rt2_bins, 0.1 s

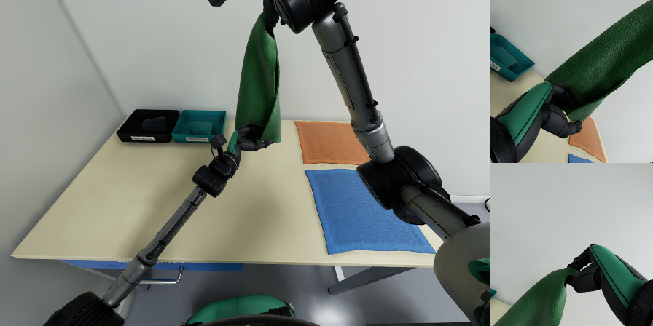R 573 -127 1263, 72 -10 -69, 68 -9 73, 0, tips 14 38 124, 22 52 126, 6 52 126, -13 48 122, -27 49 109. L 531 -132 994, 25 -96 -9, -97 -25 -1, 38, tips 15 -20 125, 21 -73 125, 4 -73 125, -12 -74 121, -27 -79 110. Base. Head -8 42. Camera 123 -12 1329, 67 -10 -73, -14 -99 1

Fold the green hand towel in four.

0 128 128 128 128 128 128 255 128 128 128 128 128 128 128 128 128 128 128 128 128 128 128 128 128 128 128 128 126 175 128 126 128 128 128 128 128 129 128 128 129 128 128 129 128 128 128 128 128 128
